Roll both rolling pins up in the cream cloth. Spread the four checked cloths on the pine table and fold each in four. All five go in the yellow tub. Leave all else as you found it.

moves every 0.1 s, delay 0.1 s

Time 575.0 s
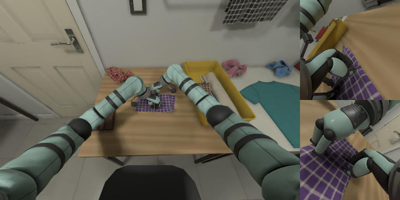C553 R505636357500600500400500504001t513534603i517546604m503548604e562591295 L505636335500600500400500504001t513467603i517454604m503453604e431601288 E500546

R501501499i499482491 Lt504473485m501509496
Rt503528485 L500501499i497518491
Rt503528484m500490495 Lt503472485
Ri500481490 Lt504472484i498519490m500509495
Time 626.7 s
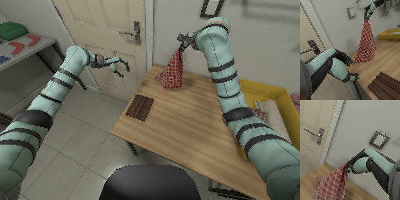C553 R535569372471588537529471591000t512539604i518543606m503539606e576588293 L466596363553584485442523422034t513484604i518438605m503437605e402586288 E500546

hold
hold
hold
hold
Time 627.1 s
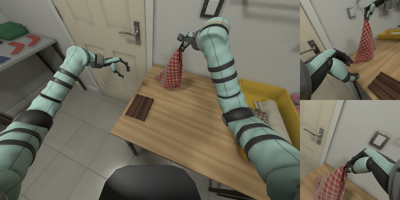C553 R535569372471588537529471591000t512539604i518543606m503539606e576588293 L466596363553584485442523422034t513484604i518438605m503437605e402586288 E500546

hold
hold
hold
hold
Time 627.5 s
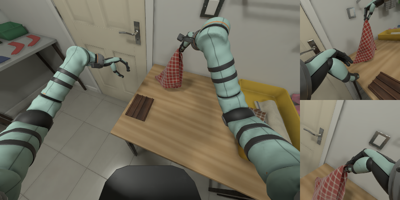C553 R535569372471588537529471591000t512539604i518543606m503539606e576589293 L466596363553584485442523422034t513484604i518438605m503437605e402586288 E500546

hold
hold
hold
hold
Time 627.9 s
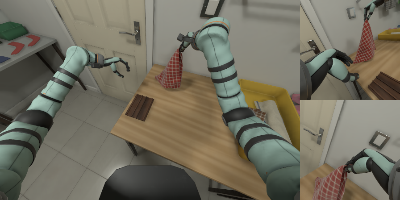C553 R535569372471588537529471591000t512539604i518543606m503539606e576589293 L466596363553584485442523422034t513484604i518438605m503437605e402586288 E500546

hold
hold
hold
hold
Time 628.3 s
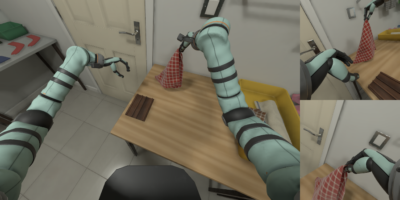C553 R535569372471588537529471591000t512539604i518543606m503539606e576589293 L466596363553584485442523422034t513484604i518438605m503437605e402586288 E500546

hold
hold
hold
hold
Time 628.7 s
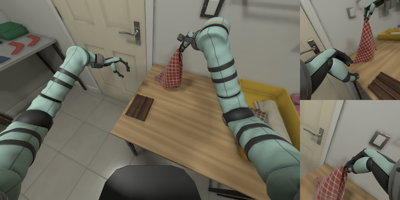C553 R535569372471588537529471591000t512539604i518543606m503539606e576589293 L466596363553584485442523422034t513484604i518438605m503437605e402586288 E500546

hold
hold
hold
hold
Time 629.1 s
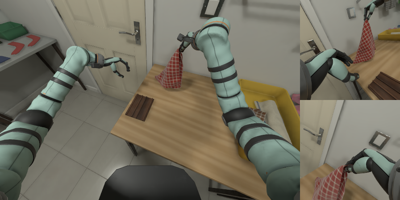C553 R535569372471588537529471591000t512539604i518543606m503539606e576589293 L466596363553584485442523422034t513484604i518438605m503437605e402586288 E500546

hold
hold
hold
hold
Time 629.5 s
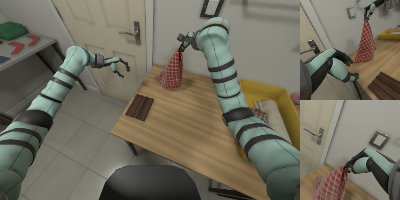C553 R535569372471588537529471591000t512539604i518543606m503539606e576589293 L466596363553584485442523422034t513484604i518438605m503437605e402586288 E500546

hold
hold
hold
hold
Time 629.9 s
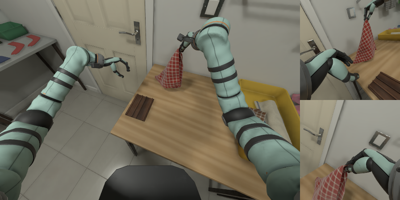C553 R535569372471588537529471591000t512539604i518543606m503539606e576589293 L466596363553584485442523422034t513484604i518438605m503437605e402586288 E500546

hold
hold
hold
R499495498501501499500 L501497496498497501500m500501500
R497492497501502498500 L503497494496494501500i500499500m500501500
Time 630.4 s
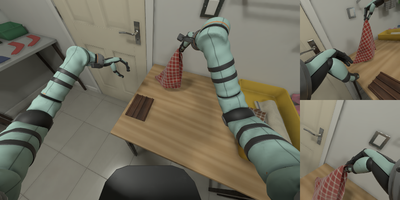C553 R535569372471588537529471591000t512539604i518543606m503539606e576589293 L466596363553584485442523422034t513484604i518438605m503437605e402586288 E500546

R495489495501503497500 L503497492495490501500t500496500i500502500
R494487494502505496500 L504496491494488501500t500499500i500501500
R494486494503505495500e493492506 L504496490495487500500t500497500m500501500
R494486495503505496500e493492506 L504496490496487499500t500501500
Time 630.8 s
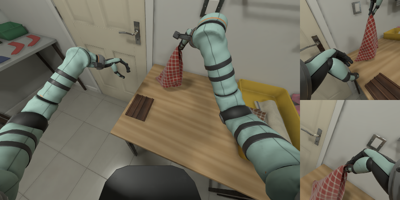C553 R534565371477589540533468589000t512539604i518543606m503539606e573587295 L467595361553583486453515413031t513482604i518439605m503438605e399585286 E500546

R495487495503505496500 L504496490497487497500e495507492
R495488495503505496500 L504497491498486496500
R495488495503505497500 L504496491499486495500m500499500
R495488495503504497500 L504497491499487494500
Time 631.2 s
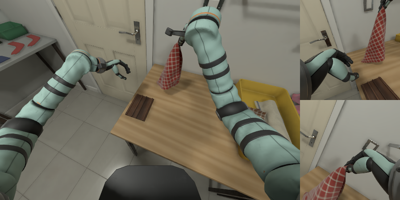C553 R531560370486588546537462585000t512539604i518543606m503539606e569584297 L469594357559581494473512404031t513482604i518439605m504439605e395587282 E500546

R496488495503504497500 L503497491499487493500
R496489495503504497500 L503497491499487493500
R495489495503504497500 L504498491500488493500
R496489495503504497500 L504498491501488492500
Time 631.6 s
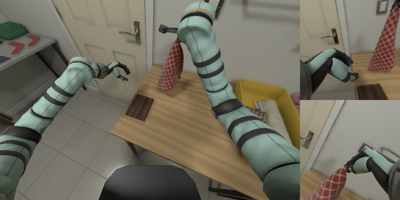C553 R529555368493586550541457580000t512539604i518543606m503539606e565583299 L471593354567574505494512401032t513483604i518439605m503438605e394592277 E500546

R496490496503504498500 L503498492502488492500
R496491496503504498500 L503498492502489492500
R497491496503504498500 L503498492502489491500
R497491496504504498500 L504498492502488491500
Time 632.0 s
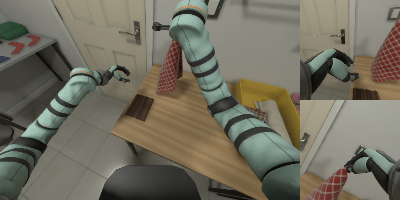C553 R527551367499584554544451576000t512539604i518543606m503539606e561581300 L472592351573565520514514402032t513483604i518439605m503438605e397600271 E500546

R497491496504503498500 L504498493502489491500
R498491496503503499500e499495502 L504498493503489491500
R497492496503503499500 L504498492503489491500
R497492496504503498500 L503498492503489491500
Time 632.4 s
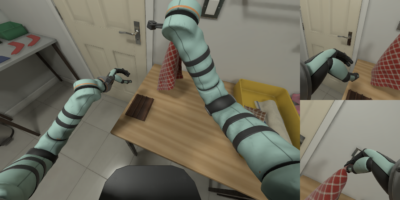C553 R526548366504581558546447571000t512539604i518543606m503539606e559579301 L473591349577554535533514407032t513483604i518439605m503438605e404610264 E500546

R497492496504504498500 L503499493503489491500
R497492496503504499500 L504498493503489491500
R497492496503503499500 L504498493503489491500
R497491496504503498500 L504499493504490491500
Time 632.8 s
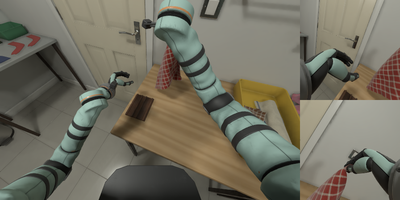C553 R524545365510578562548442565000t512539604i518543606m503539606e556578301 L474591346576541550550511414032t513483604i518439605m503438605e415619256 E500546

R497491497504503498500 L503499493504490491500
R497492497504503499500 L503498493504489491500e523509484
R497493496504503499500 L504498493504489491500e516506488
R497492496504503499500 L504498494504489491500e514505489
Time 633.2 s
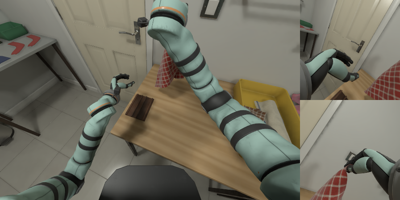C553 R523542364515574566550437559000t512539604i518543606m503539606e554577302 L475590344572527564565508424032t513483604i518439605m503438605e427625248 E500546

R497492497504503499500 L504499494504490491500e515504490
R497492496503503499500 L504499494505490492500e514503491
R498494497503502499500 L503499495504492493500e511502493
R499495498 L502498496503494495500e508501496
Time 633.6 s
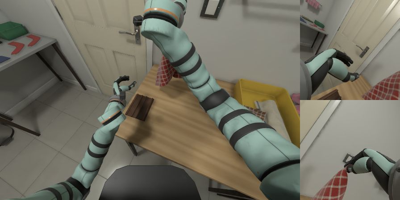C553 R522539363519570569551433554000t512539604i518543606m503539606e552575302 L476590342563514576577502436032t513483604i518439605m503438605e433626243 E500546

R500497498501501500500 L501498497e504500499
Le501500501
hold
R500498499
